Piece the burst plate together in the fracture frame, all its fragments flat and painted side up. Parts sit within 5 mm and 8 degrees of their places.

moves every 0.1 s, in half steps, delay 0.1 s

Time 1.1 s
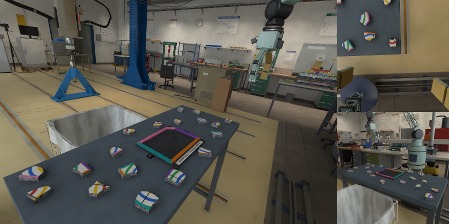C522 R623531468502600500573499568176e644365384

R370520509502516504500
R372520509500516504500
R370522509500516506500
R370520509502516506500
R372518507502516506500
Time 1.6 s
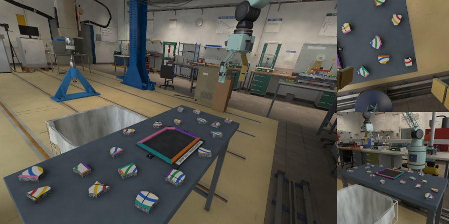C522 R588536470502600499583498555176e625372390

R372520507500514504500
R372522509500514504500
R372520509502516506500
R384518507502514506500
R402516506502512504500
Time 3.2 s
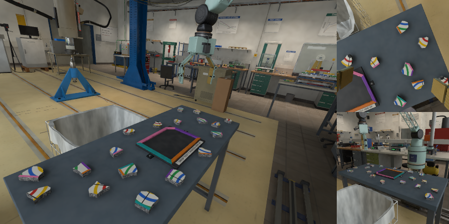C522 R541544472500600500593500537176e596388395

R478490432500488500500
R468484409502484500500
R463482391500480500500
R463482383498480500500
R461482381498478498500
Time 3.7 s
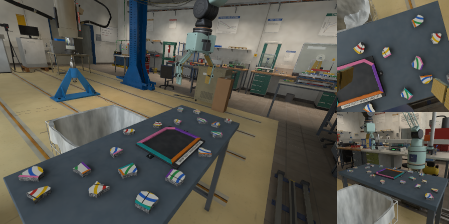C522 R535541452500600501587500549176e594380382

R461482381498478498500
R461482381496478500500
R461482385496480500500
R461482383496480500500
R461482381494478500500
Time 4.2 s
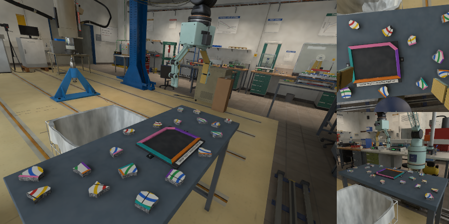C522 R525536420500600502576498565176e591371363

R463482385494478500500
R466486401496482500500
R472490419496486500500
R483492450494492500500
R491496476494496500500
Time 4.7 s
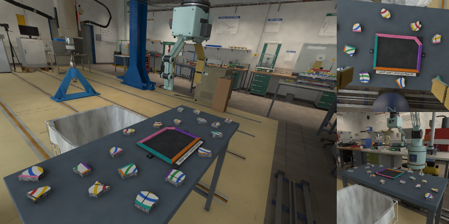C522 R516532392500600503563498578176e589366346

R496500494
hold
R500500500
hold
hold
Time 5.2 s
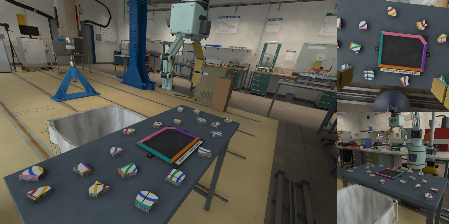C522 R515531389500600500562499579176e589366345

R494500498500498500500
R484500492500496500500
R462502479500492500500
R437502465500486500500
R411504452500480500500
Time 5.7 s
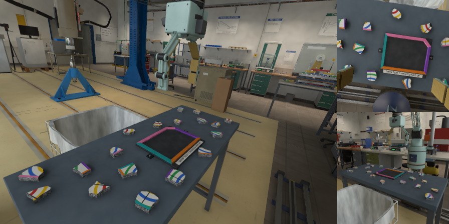C522 R509532386500600500558500581176e586367345

R395502444500476500500
R387504441500476502500
R387504439498476502500
R387504439498474504500
R385506441498474504500
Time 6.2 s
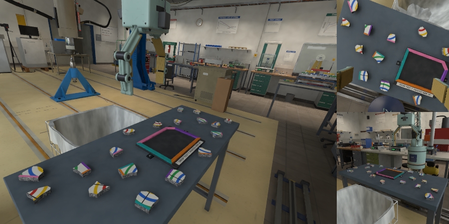C522 R480532370502600500539499592176e569376338

R387504441498476504500
R391504442498476504500
R405504448498478506500
R423504458500482506500
R451502475500490506500
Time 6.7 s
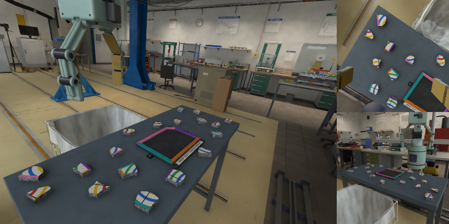C522 R452533355502600500518499598176e552389331

R474500489498496504500
R492500498498498504500
hold
hold
hold
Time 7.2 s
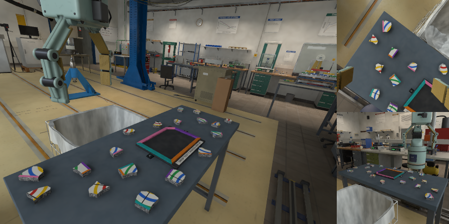C522 R447533353500600500514500599176e548392329

R496504500500496500460
R490512498500488500460
R472534495500472500460
R456554491500454500460
R438574489500434500460
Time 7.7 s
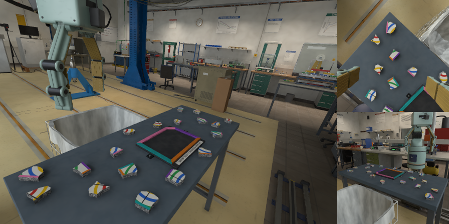C522 R443538352500600500499500600148e545395329

R428586488500422502460
R422594488500418504460
R420596488500416504460
R422594488500414504464
R422594488500414504500
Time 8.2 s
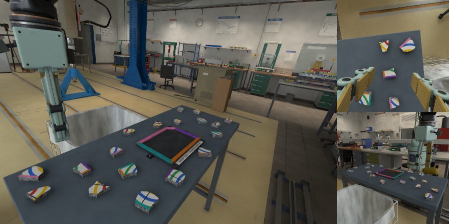C522 R424561349502600500431502573086e527419329

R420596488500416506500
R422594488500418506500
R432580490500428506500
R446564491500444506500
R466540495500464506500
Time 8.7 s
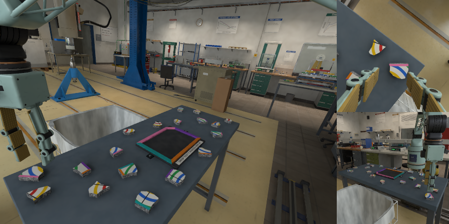C522 R405584345503600500400503508071e511451328

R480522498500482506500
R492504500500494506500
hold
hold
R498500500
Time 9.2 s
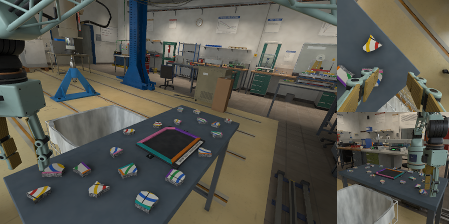C522 R401589345500600500400500495071e508459327

hold
hold
R512500504500498500497
R526502509500494500500
R552506519500490500500
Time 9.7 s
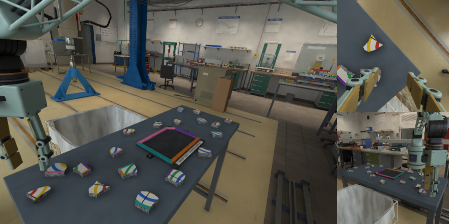C522 R403589345500600500400500494071e509457327

R569510526500486500500
R561506523500488500500
R536504515500494498500
R514508506
R504510502
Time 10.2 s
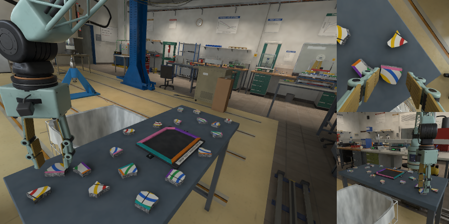C522 R416591350499600500401499485068e515443331

R500514500500498498500
R500516498
R500514500
R500512500
R500508500
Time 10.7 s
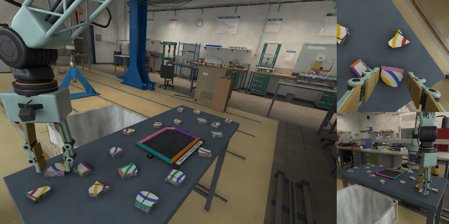C522 R416595350500600500401500484068e514446331

R500504500500502500460
R500500500500502500460
R500500500500500500460
R500500500500498500460
R500500500500500500490
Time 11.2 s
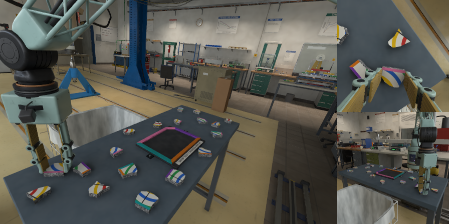C522 R416595350500600500401500485055e513447331

R500500500500500500490
R500500500500500500490
R500494500
R500484500
R500462500
R504450502500502500500
R516454514500512500500
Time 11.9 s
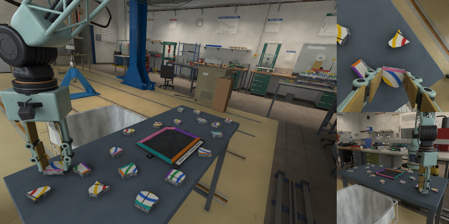C522 R416592350500600500401500485055e514444331

R533472527500526500500
R557488549498544500500
R580494566498560498500
R594498580498570498500
R600496584498574498500
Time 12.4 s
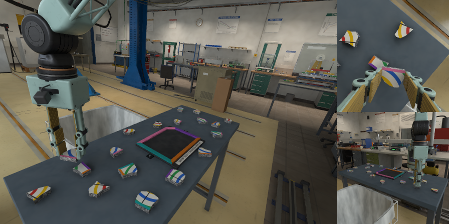C522 R428586360499600500401499517055e521431337

R602498586500576496500
R602498586500576494500
R602498584500576494500
R602498586500578496500
R602498586500576496500
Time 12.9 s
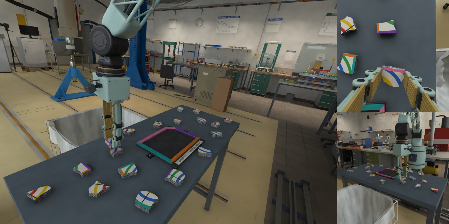C522 R455586383498600499437500577055e534418353

R602498586500576496500
R602498586500576496500
R602498584502576496500
R600502584500576494500
R596504580500574496500
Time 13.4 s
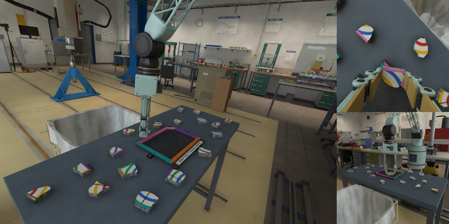C522 R482585406498600499504501600055e548409369

R584506572500564496500
R569508556502550496500
R543508537502532496500
R520504518502516498500
R506500506502506498500
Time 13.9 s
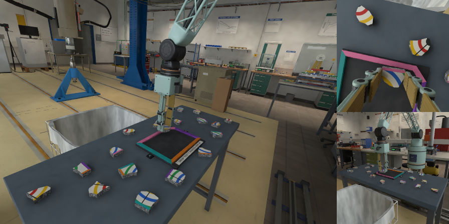C522 R503587423499600499555502584055e559407382

hold
hold
hold
R498504500
R498508500500502500500
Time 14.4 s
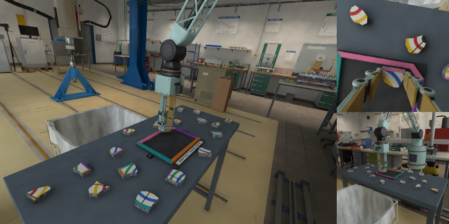C522 R504588424500600500557500582055e559407382

R500512500
R500512500
R500512500
R500512500
R500510500
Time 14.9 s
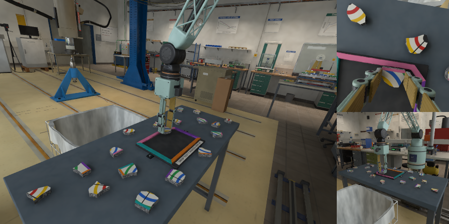C522 R503591424500600500558500582055e557410383

R500510500
R500506500
R500506500500500500510
R498502500500500500505
hold
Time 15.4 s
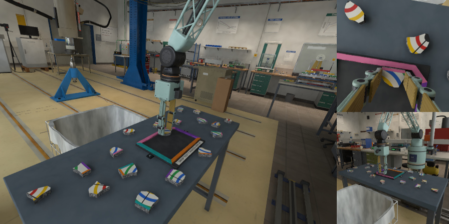C522 R503593424500600500558500582055e556411383

hold
R502500500
hold
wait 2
R500490500
R500478500
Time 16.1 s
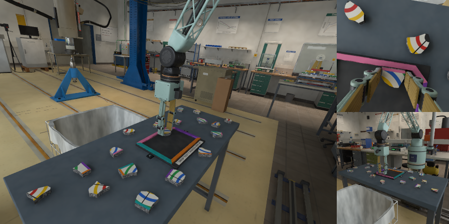C522 R503593424500600500558500582060e556411383

R498464504500504500500
R496458510500512500500
R491468522500530500500
R485488534500550498500
R479502550498568498500
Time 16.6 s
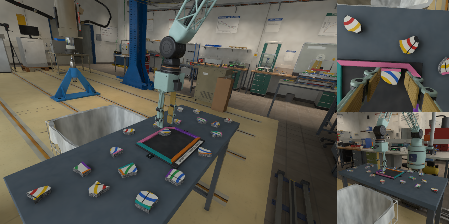C522 R502585427499600500570500571060e560407382

R475504557500580500500
R475504561502584502500
R475510559502584502500
R477514555502576502500
R481514544502564502500
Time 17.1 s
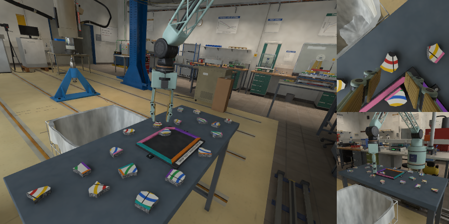C522 R496586442501600499600499505060e558415389

R487514530502544502500
R492508516502522502500
R498502506502508502500
hold
R500500500
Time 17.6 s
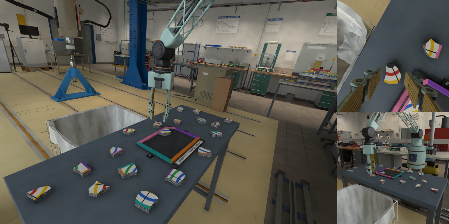C522 R493589448500600499597500476060e557421394

hold
R500502500
R502506500500498500500
R504512502
R504520502500498500500
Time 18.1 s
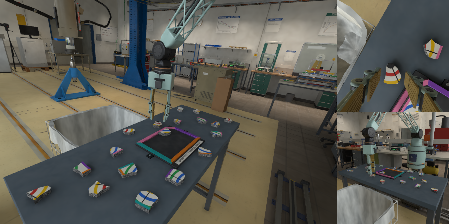C522 R493589448500600500597500477060e557421394

R502524502500498500500
R500522500
R500518500
R500512500
R500508500500500500460
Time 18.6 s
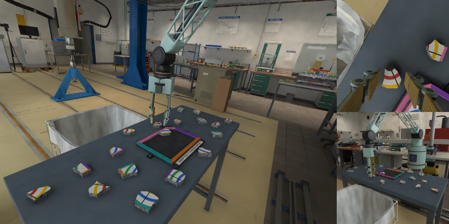C522 R494595448500600500598500478061e555424395

R500502500500500500460
R500500500500500500460
R500500500500500500460
R500500500500500500460
R500500500500500500490
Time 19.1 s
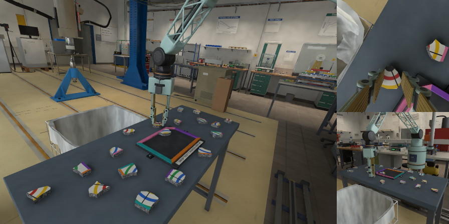C522 R494595448500600500598500478043e555425395

R500500500500500500490
R500494500500500500490
R500486500
R500468500
R502452498500498500500
R506452486500494500500
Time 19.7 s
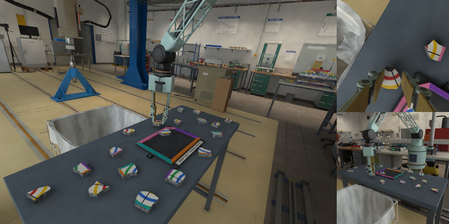C522 R494591448500600500598500478043e556423395

R511468470500488500500
R523486443500480498500
R534494419500470498500
R542496401498464498500
R544498395498462498500
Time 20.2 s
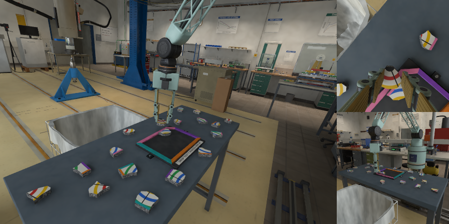C522 R500585434499600502600501497043e559412387

R546502391496460496500
R546504391496460496500
R538506407496464496500
R532508423496470496500
R521508450496480496500
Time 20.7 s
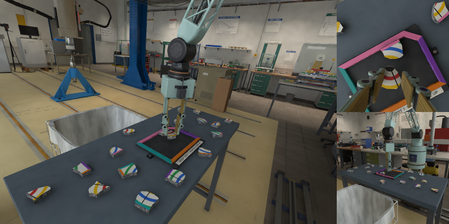C522 R511587407499600502595501532043e560400374

R511506474496490498500
R504502490
R502500498
hold
hold
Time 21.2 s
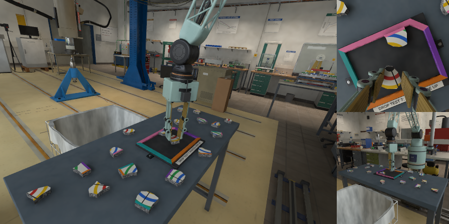C522 R513588402500600500592500539043e559399371

R500502500
R500506500500498500500
R500510500
R500512500
R500514500
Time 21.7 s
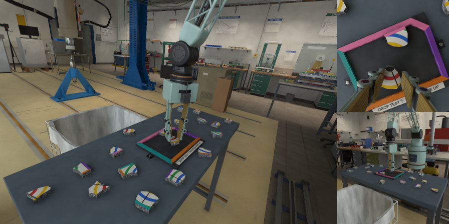C522 R513590402500600500592500539043e559400371

R500512500
R500510500
R502508500
R500508500
R500506500500500500510
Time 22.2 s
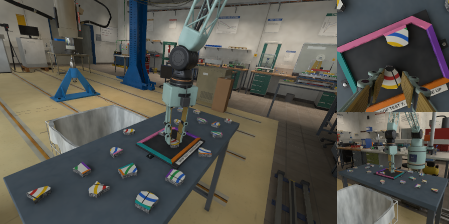C522 R513593402500600500592500539043e557402373

R500502500500500500505
hold
hold
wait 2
R500490500
R502478500
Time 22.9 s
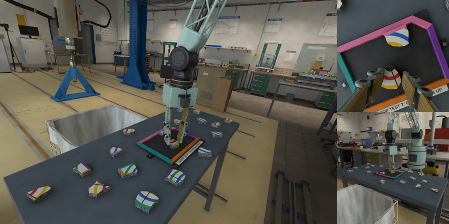C522 R513593402500600500592500539048e557403373

R506464502
R516458508500504500520
R542470521500510500500
R571488536500516500500
R595498550500522500500
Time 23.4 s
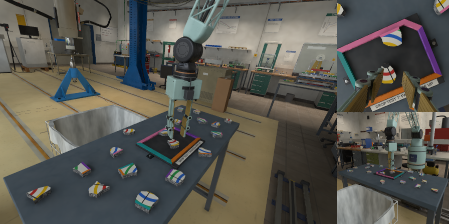C522 R518585403500600500593500536049e563396372

R613500555500526498500
R623500559500528498500
R623502561500530498500
R625504561500530496500
R621510559500528496500
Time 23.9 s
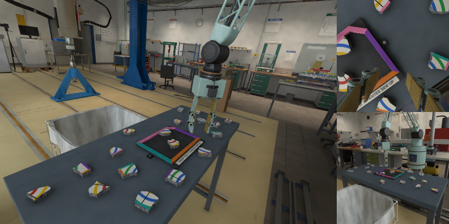C522 R548585418498600500599502513068e581391386

R605516552500524496500
R585516542502518496500
R553512525502512496500
R526508511
R508504504502502496500
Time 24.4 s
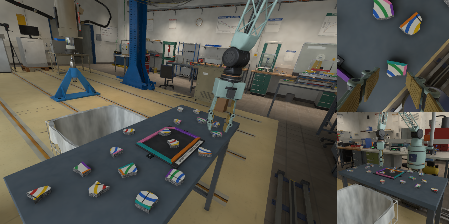C522 R573588431498600499600502493068e596392400

R502502502
hold
hold
R500506502
R502514502500498500500
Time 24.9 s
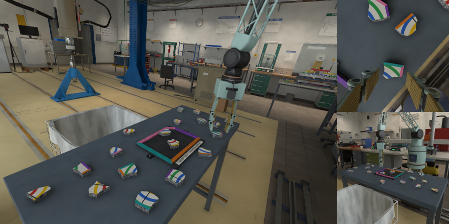C522 R574589431500600500600500492068e596392400

R502520502500496500500
R500524500
R500522500
R500518500
R500510500
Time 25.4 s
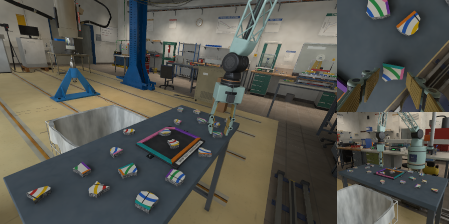C522 R574594432500600500600500494068e594396403

R500504500500500500460
R500502500500500500460
R500500500500500500460
R500500500500500500460
R500500500500500500490
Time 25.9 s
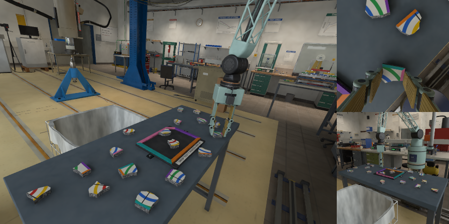C522 R574595432500600500600500494053e593398404

R500500500500500500490
R500498500500500500490
R500492500
R500482500
R500464500
R496452498500496500500
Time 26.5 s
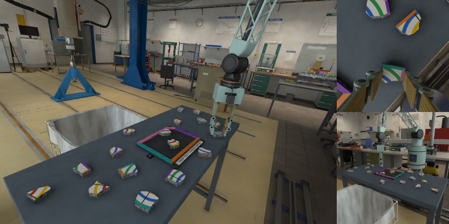C522 R574594432500600500600500494052e594396403

R482458492500484500500
R462474487500468500500
R433490476500444498500
R409496466500422500500
R393500460500410500500
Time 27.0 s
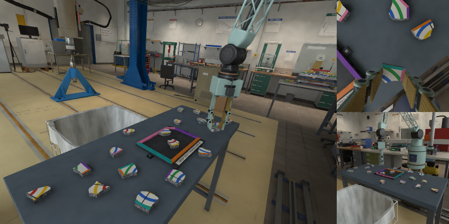C522 R566585429500600500598500519052e592391395

R387500459500404502500
R383500455498402502500
R385498455498402504500
R385498457498402504500
R385500457498402504500
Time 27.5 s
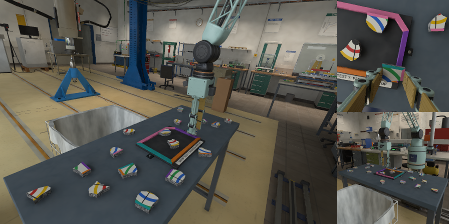C522 R536585417502600500547499588052e573395382

R385500459498402504500
R387500459498406506500
R389500459498406506500
R393506460498408504500
R403508464498418504500
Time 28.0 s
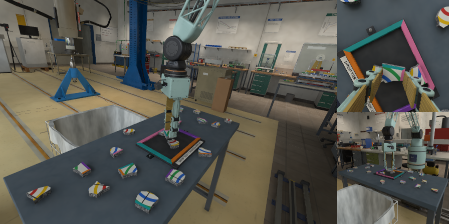C522 R506585406502600500459501591052e557401371

R417510470498432504500
R444508479500454506500
R472504489500476506500
R492500496498490506500
hold
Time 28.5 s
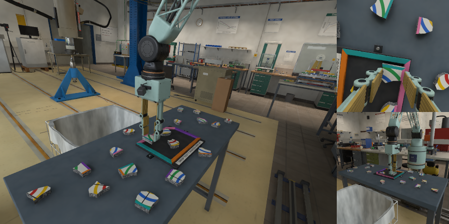C522 R487588399501600501417501556052e547408365

hold
hold
R500504500
R500508498
R500512498
